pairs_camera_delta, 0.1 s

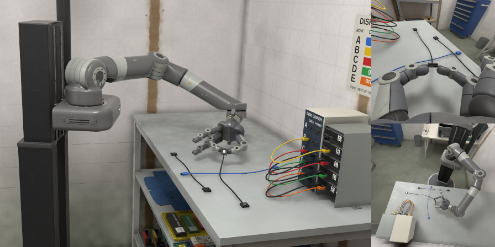R 147 106 1766, -25 59 -77, -97 -15 20, 16, tips 0 -21 158, 30 112 166, 0 18 160, -30 112 167. Base. Camera 613, 5 -97 -26

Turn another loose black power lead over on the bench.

position x=+3 y=+13 z=+20 rotation rx=-0.1 ry=+0.4 rz=+0.3 grip=-15 thumb thumb_x=+0 thumb_y=+1 thumb_z=-1 index index_x=+0 index_y=-1 index_z=+0 middle middle_x=+0 middle_y=-2 middle_z=-1 ring ring_x=+0 ring_y=+0 ring_z=+1 | base forward=+0 left=+0 turn_left=+0.0
